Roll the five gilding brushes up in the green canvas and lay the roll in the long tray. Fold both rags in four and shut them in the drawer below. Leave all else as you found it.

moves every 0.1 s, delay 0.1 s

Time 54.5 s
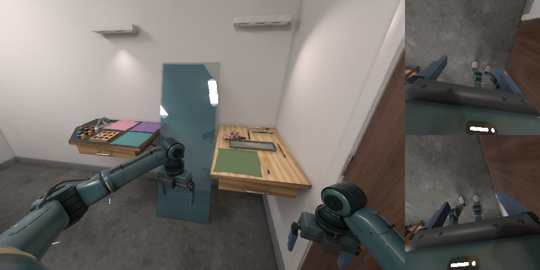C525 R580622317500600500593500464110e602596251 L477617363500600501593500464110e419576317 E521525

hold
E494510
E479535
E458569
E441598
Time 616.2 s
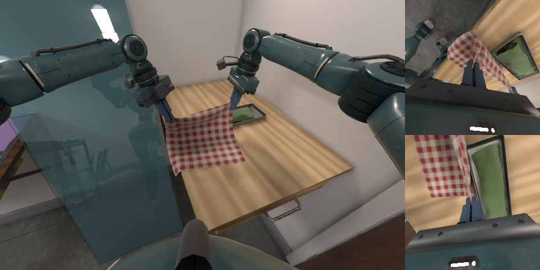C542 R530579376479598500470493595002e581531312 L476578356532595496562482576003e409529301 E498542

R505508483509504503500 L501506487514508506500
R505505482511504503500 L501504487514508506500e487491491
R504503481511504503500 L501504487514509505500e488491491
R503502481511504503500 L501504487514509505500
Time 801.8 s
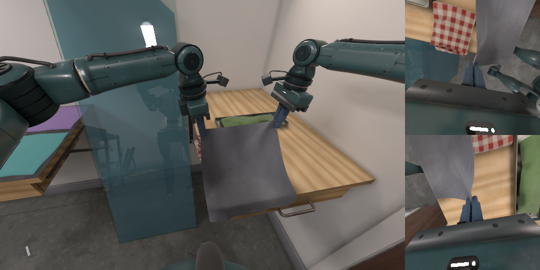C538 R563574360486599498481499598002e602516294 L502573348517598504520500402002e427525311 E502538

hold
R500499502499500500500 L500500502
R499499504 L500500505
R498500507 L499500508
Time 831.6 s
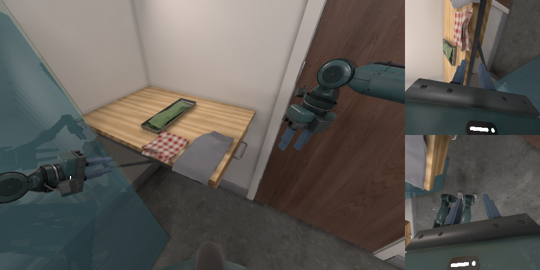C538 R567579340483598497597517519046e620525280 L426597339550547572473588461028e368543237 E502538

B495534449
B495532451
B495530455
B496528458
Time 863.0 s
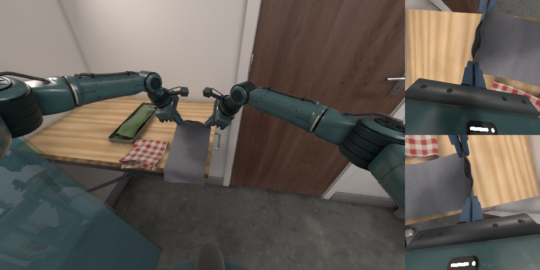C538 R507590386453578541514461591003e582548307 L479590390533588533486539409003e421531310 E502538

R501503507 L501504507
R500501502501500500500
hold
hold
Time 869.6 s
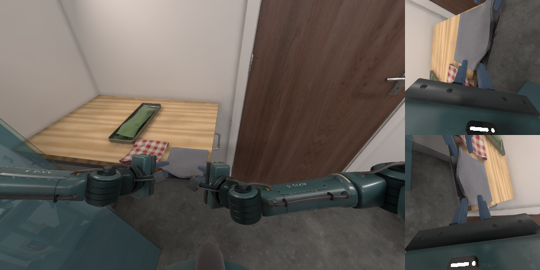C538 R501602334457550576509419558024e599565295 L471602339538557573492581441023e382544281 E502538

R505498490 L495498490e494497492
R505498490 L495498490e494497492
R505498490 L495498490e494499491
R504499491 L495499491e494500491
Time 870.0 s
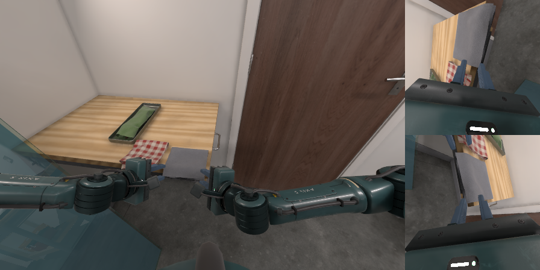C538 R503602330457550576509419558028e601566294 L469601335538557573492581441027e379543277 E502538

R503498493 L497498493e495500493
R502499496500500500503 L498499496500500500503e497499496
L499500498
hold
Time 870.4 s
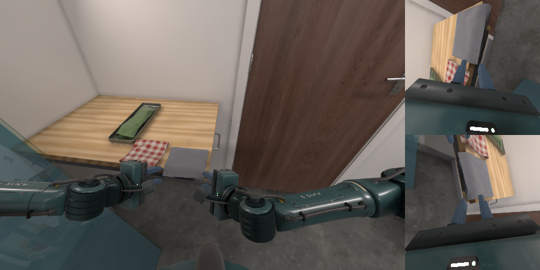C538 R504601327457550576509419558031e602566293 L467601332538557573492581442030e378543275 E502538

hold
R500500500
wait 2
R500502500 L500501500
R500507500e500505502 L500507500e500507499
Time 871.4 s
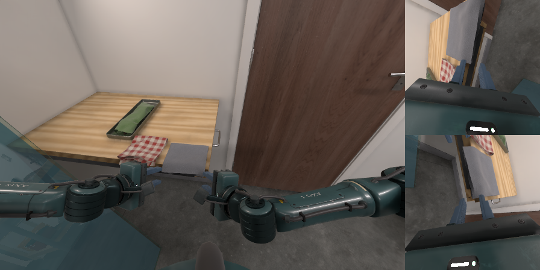C538 R504602327457550576509419558031e602566293 L467602332538557573492581441030e378544275 E502538

R500523500e500523500 L500523500e500522500
R500521500e500522500 L500521500e500522499
R500519500e500521500 L500519500e499521499
R500513500e500516501 L500513500e499516498
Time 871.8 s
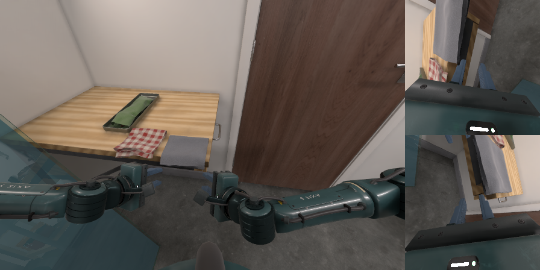C538 R504602327457550576509419558031e602566293 L467602332538557573492581441030e378544275 E502538

L500506500e498507499
R500501500
L500500500
hold
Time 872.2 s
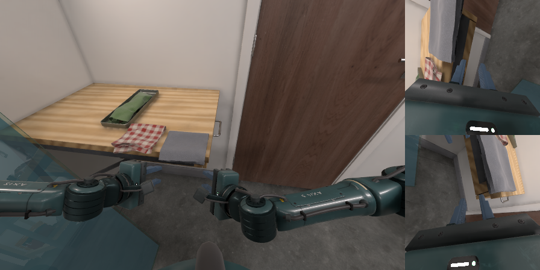C538 R504601327457550576509419558031e602565294 L467600332538557573492581442030e378543275 E502538

hold
R508500502503499499500
R518499504506498499505
R529499506508498500500
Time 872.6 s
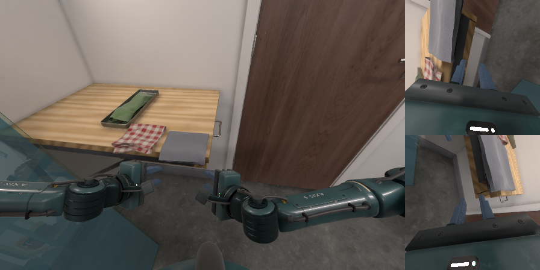C538 R508601328457547577507417555034e606565291 L467601332538557573492581442030e378543275 E502538

R533499510510497500503
R530501519511497499500
R523503529510498499500e517493485
R516504535508498500500e507494494
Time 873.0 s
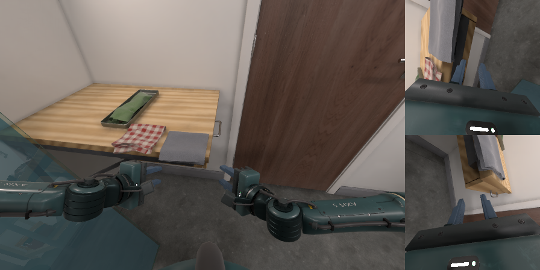C538 R520601336454536581505410543037e617562281 L467601332538557573492581442030e378543275 E502538

R513503538508498500500
R513503539508498500500
R513504538508498500503
R512504537508498500500
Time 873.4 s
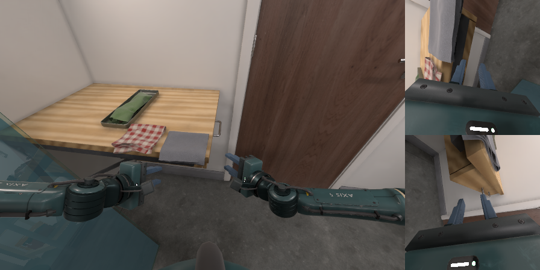C538 R525602352451526583504405532040e617563280 L467601332538557573492581441030e378543275 E502538

R511504539508498499500
R508504539507498499500e491508506
R505504539506498500500e487510509
R501504539505499500500e484512511
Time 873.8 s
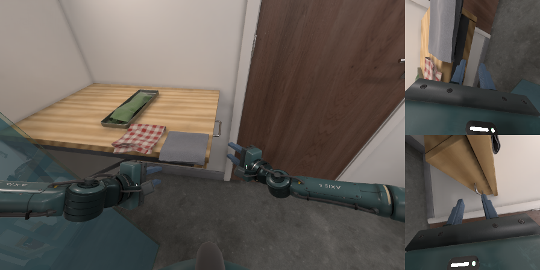C538 R529604368449518584502403522040e614567282 L467601332538557573492581441030e378543275 E502538

R499504540505499500500e480515512
R497503540505499500500
R498504538504499500500
R498504532503500500500
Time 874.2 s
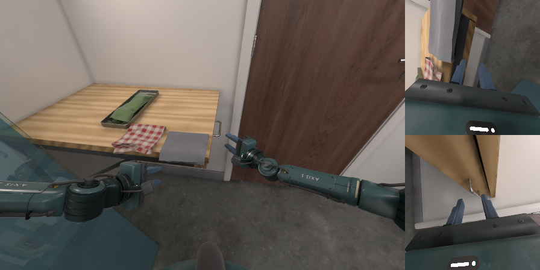C538 R528606385447512584502401516040e604574287 L467601332538557573492581441030e378543275 E502538

R499503523502500500500
R499501512
R500500504501500500500
hold
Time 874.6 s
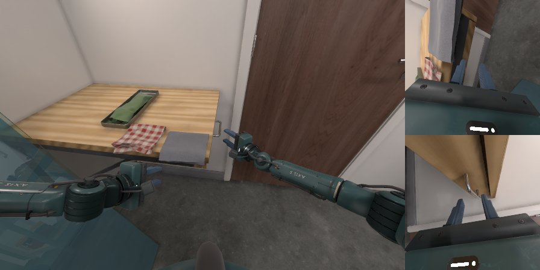C538 R528607391447511584502401514040e600578288 L467601332538557573492581441030e378543275 E502538

hold
R498500503502500500500
R495501507504500500497
R492502512506500500500
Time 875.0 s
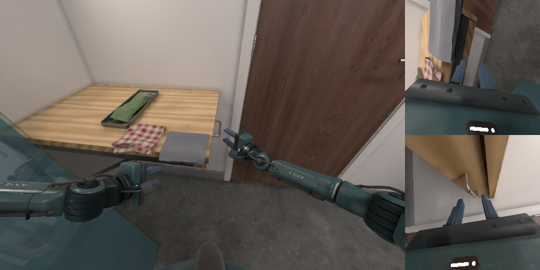C538 R527607393447508585502401511037e597580288 L467601332538557573492581442030e378543275 E502538

R490502515507500499500
R489501516507500499500
R489501517506500499495
R489500517
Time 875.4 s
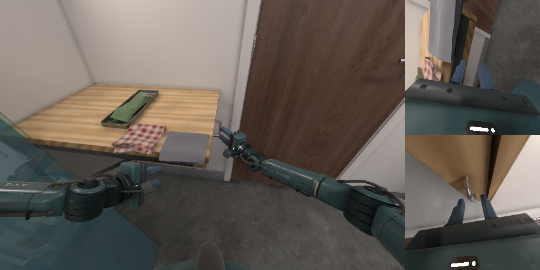C538 R522608399447501585500400501032e588579294 L467601332538557573492581441030e378543275 E502538

R490500516
R492501514500500500500
R494500510
R497500505
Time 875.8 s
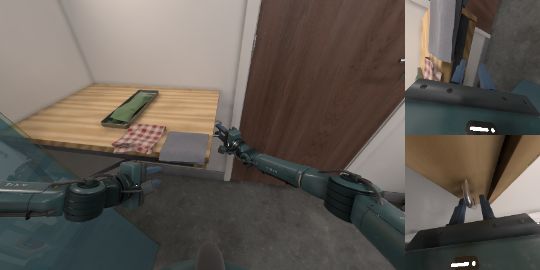C538 R519608405447500585500400500032e580577298 L467601332538557573492581441030e378543275 E502538

R499500502500500500497
hold
hold
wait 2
R501500500500500500471
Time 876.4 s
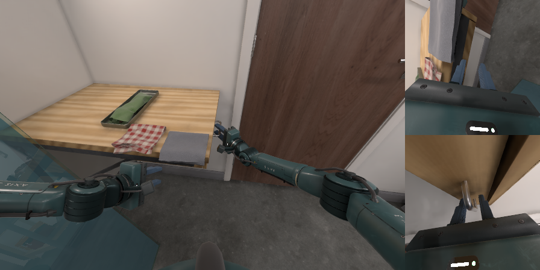C538 R518608405447500585500400500029e580576299 L467601332538557573492581442030e378543275 E502538

hold
R500500500
hold
hold
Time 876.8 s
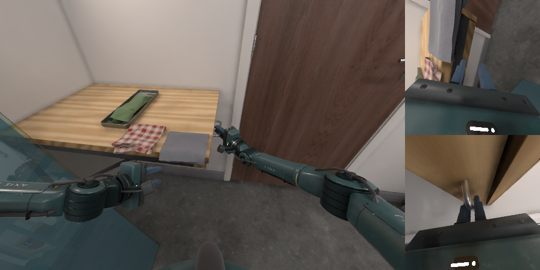C538 R519608405447500585500400500010e580576299 L467601332538557573492581441030e378543275 E502538

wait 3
R500500500
R502500500
R504500499
R507500499
R510500498
R515500498
R520500497
R523500497
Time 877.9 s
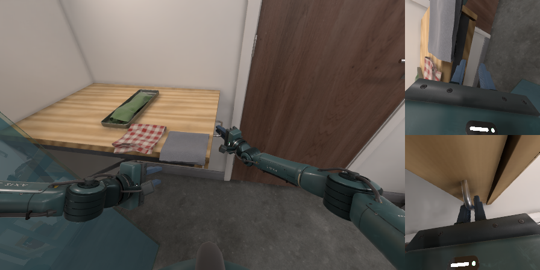C538 R521608405447500585500400500010e581576298 L467601332538557573492581441030e378543275 E502538

R525500496
R528500496
R529500496
R531500495
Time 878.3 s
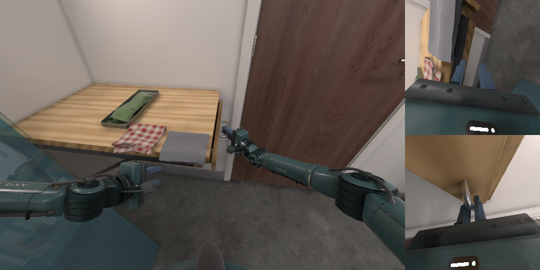C538 R529608404447500585501400500010e588574297 L467601332538557573492581441030e378543275 E502538

R532500495
R532500495
R532500495
R532500495
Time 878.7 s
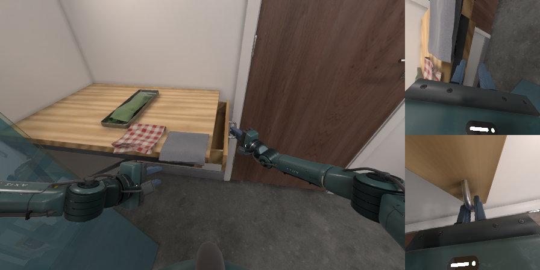C538 R539608402446500584501400500010e594572295 L467601332538557573492581441030e378543275 E502538

R532500495
R532500495
R533500495
R532500495
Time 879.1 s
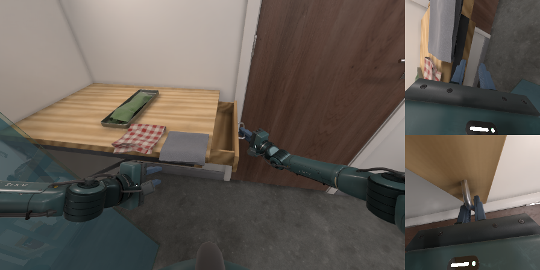C538 R549608401446500584501400500010e599570293 L467601332538557573492581441030e378543275 E502538

R532500495
R531500496
R530500496
R528500496
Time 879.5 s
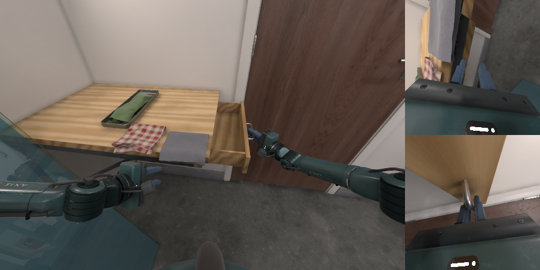C538 R558607399446500584501400500010e603568291 L467601332538557573492581441030e378543275 E502538

R525500497
R522500497
R517500498
hold
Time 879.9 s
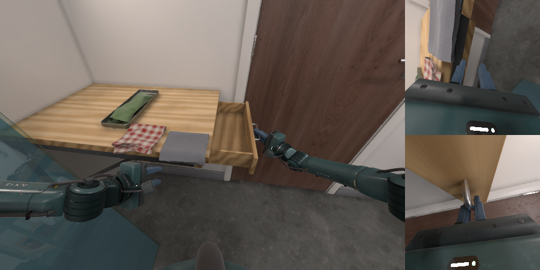C538 R563607399446500584501400500010e605567291 L467601332538557573492581441030e378543275 E502538

hold
R510500499
hold
R511500499
R513500498
R515500498
R516500498
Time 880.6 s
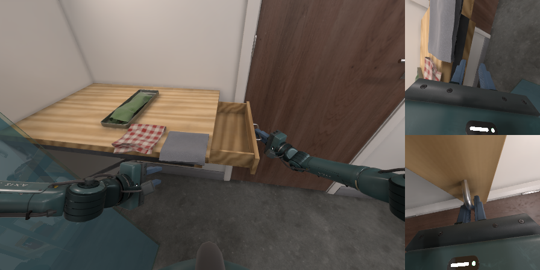C538 R564607398446500584501400500010e605567290 L467601332538557573492581441030e378543275 E502538

R516500498
R516500498
R516500498
R516500498
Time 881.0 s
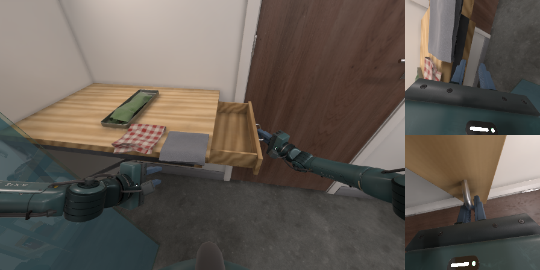C538 R567607398446500584501400500010e606566290 L467601332538557573492581441030e378543275 E502538

R516500498
R515500498
R516500498
R516500498
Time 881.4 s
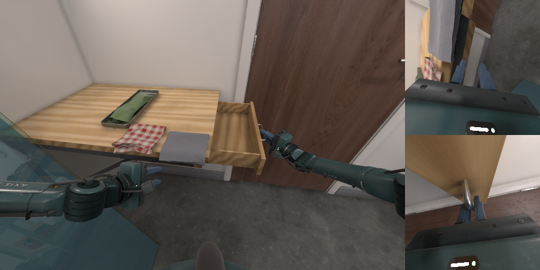C538 R569607398446500584501400500010e606566290 L467601332538557573492581441030e378543275 E502538

R516500498
R516500498
R516500498
R516500498
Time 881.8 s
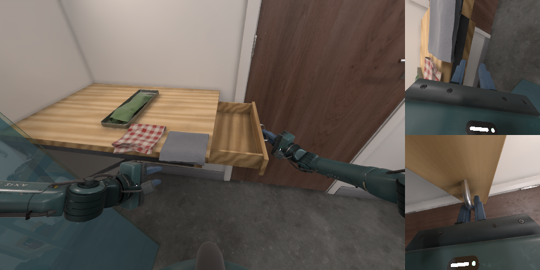C538 R572607397446500584501400500010e607566289 L467601332538557573492581441030e378543275 E502538

R516500498
R516500498
R516500498
R516500498
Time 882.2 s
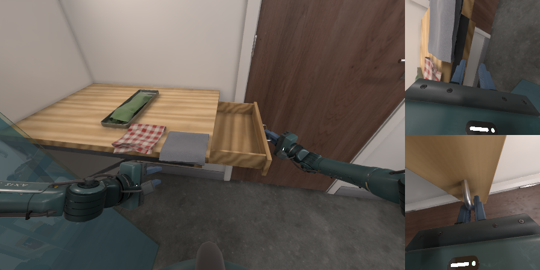C538 R574607397446500584501400500010e608565289 L467601332538557573492581441030e378543275 E502538

R516500498
R515500498
R515500498
R516500498
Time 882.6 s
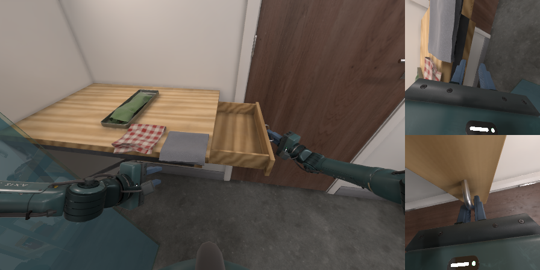C538 R576607397446500584501400500010e608565289 L467601332538557573492581441030e378543275 E502538

R516500498
R516500498
R516500498
R517501498
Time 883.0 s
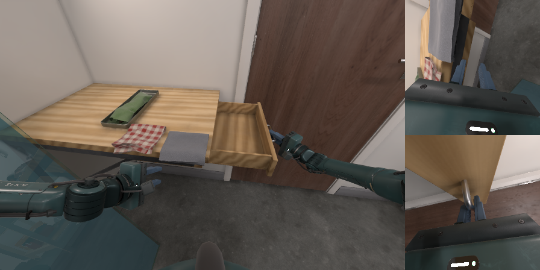C538 R579607396446500584501400500010e608565288 L467601332538557573492581441030e378543275 E502538

R516501498
R516501498
R516501498
R517501498
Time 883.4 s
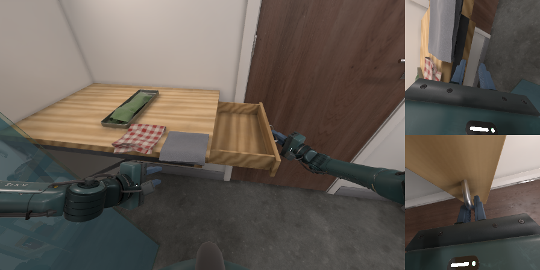C538 R581607396446500584501400500010e609565288 L467601332538557573492581441030e378543275 E502538

R516501498
R516501498
R516501498
R517501498
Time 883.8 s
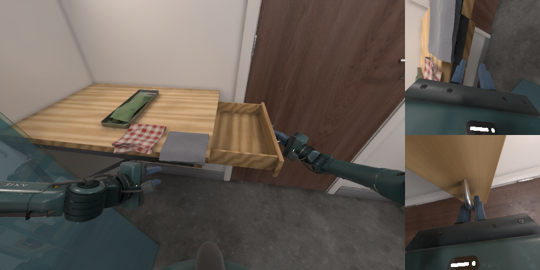C538 R584607396446500584501400500010e609565288 L467601332538557573492581441030e378543275 E502538

R516501498
R516501498
R516501498
R516501498
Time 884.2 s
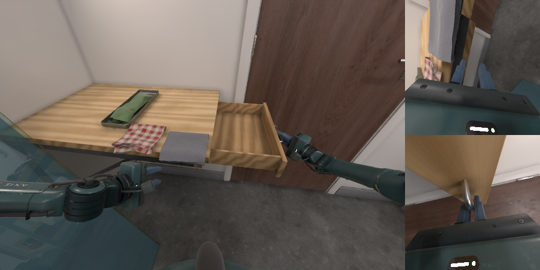C538 R586607395446500584501400500010e609565288 L467601332538557573492581441030e378543275 E502538

R516501498
R516501498
R516501498
R516501498
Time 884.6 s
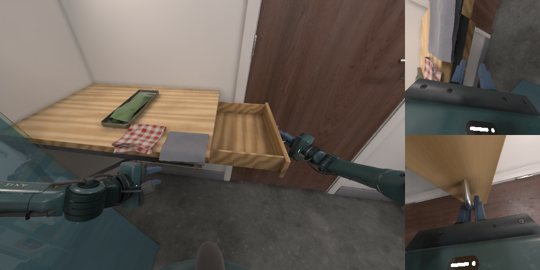C538 R589607395446500584501400500010e609565288 L467601332538557573492581442030e378543275 E502538

R516501498
R516501498
R515501498
R517501498
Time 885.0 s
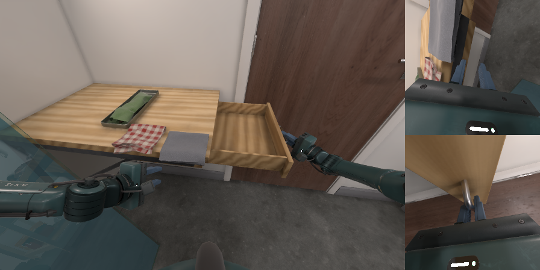C538 R591607395446499584501400500010e609565288 L467601332538557573492581442030e379543275 E502538

R520501498
R522501497
R501501500500500500500
hold
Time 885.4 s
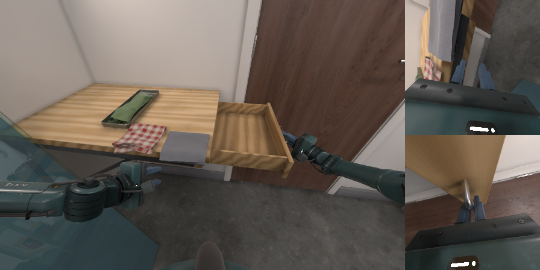C538 R591607395445499584501400500010e609566288 L467601332538557573492581442030e379543275 E502538

hold
hold
hold
R503501499500501500506
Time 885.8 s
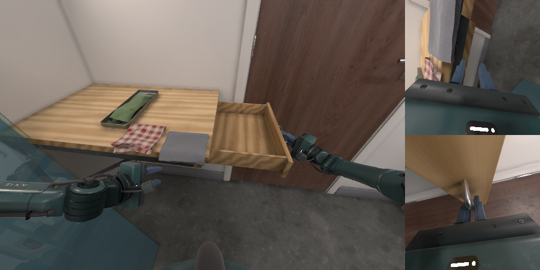C538 R590607395445499584501400500010e609565288 L467601332538557573492581442030e378543275 E502538

R503501498500501500513
R504501496
R503500495500500500515
R507500490
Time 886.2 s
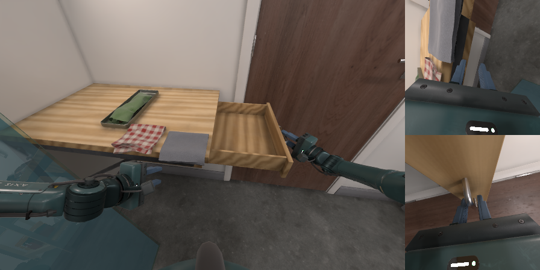C538 R591608394446499584501400500027e610565287 L467601332538557573492581442030e378543275 E502538

R512499482500500500509
R516497474
R517492471
R510480476
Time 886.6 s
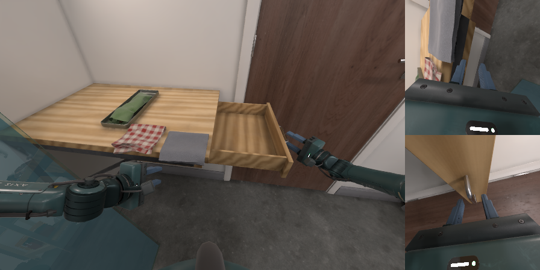C538 R597607385446500584501400500041e619561279 L467601332538557573492581442030e378543275 E502538

R502466481500501500500
R496459485
R496459486500501500503
R494460485500501500500
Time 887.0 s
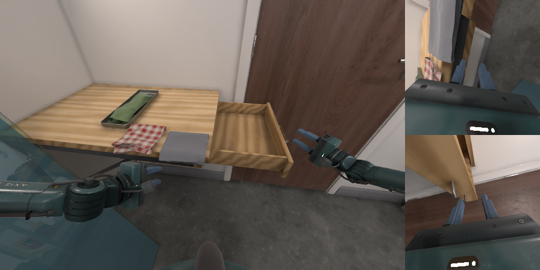C538 R597593377447500585501400500042e629551267 L467601332538557573492581442030e378543275 E502538

R491463483500501500500
R483473479500502500500
R475485475500502500500
R469491471500502500500
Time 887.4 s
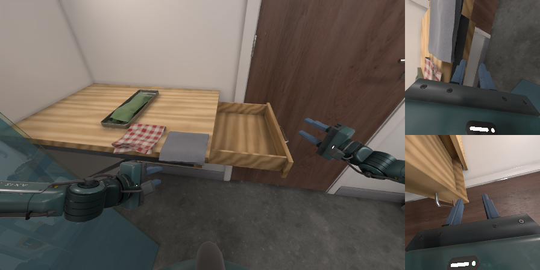C538 R592580369450500587501400501044e634546255 L467601332538557573492581442030e378543275 E502538

R468491471501503500503
R469491471501503500500
R469491471500503500500
R469491471500503500500
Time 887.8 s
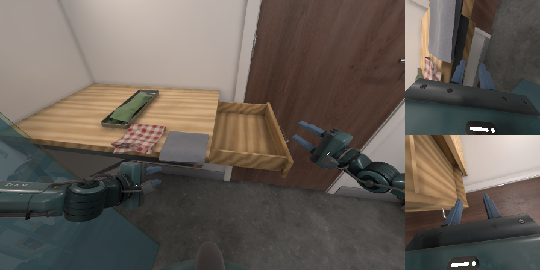C538 R579576357453500589501400500047e636546247 L467601332538557573492581441030e378543275 E502538

R469491472500503500500
R470491472500503500500 L500499500502500500500
R469492473500503499500 L500497500505499499503
R466499478 L501496501508499499500
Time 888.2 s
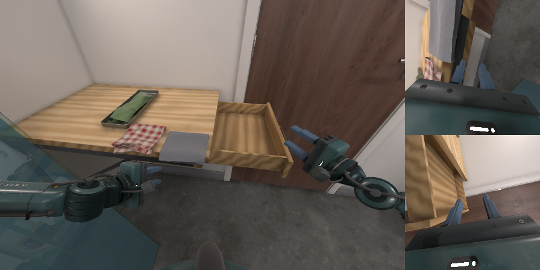C538 R566572345457500590501400500047e637545244 L467601332538555574492582443030e378544275 E502538

R462506482500503500500 L501495501509498499504
R460509485500503500500e492513533 L501494501510498499500
R461509485500503500500e489514537 L501494501511498499503
R461508485500503499500 L501494501511499499500
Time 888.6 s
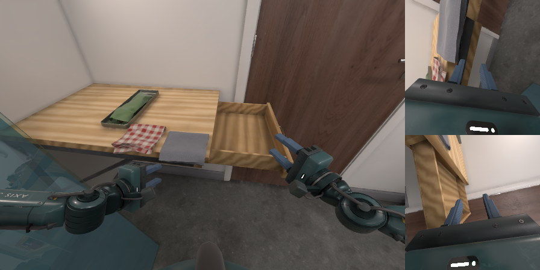C538 R550574337461500592501400500047e634550255 L467598332537544582494589455038e378548275 E502538

R460510484500503500500 L501494501511499499500
R460509484500503500500 L500494501511498499500
R460509485500503500500 L501494500511498499504
R461508485500503500500 L501494500511498499500
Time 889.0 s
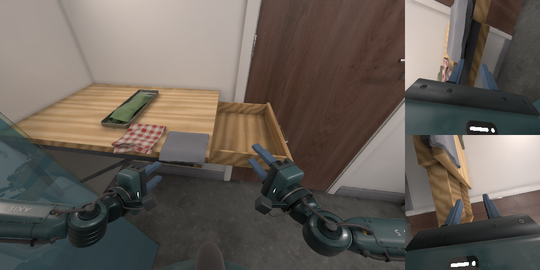C538 R534578330465500594500400500047e623562272 L468596333535530589496595469042e379552275 E502538

R461509486500503500500e459532535 L501494500511498498500
R461512491500503500500e455531532 L501494500511499498500
R461515497500503500500e453530527 L501494500511499499505
R463518503500503500500e455527520 L501494501511498499500
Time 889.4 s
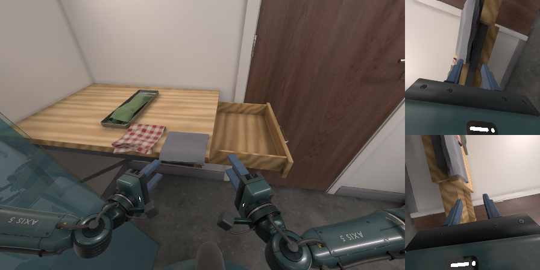C538 R517583326469500595500400500047e605575285 L468593333534515593499599485046e381556277 E502538

R464519506500503500500e457524515 L501493500510498499500
R471517507500502500500e466518509 L500495500508499499500
R479512505500502500500e475512505 L500496500506499500500
R489506502 L500498500504499500500
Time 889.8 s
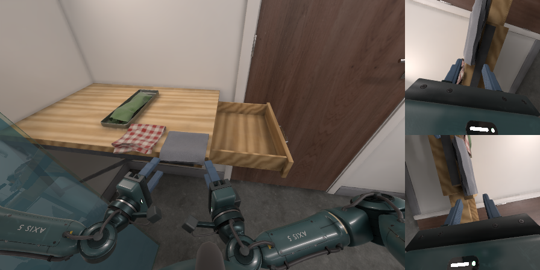C538 R504590328473500596500400500047e590583290 L468591333532502595500600498047e383559278 E502538

hold
hold
hold
hold
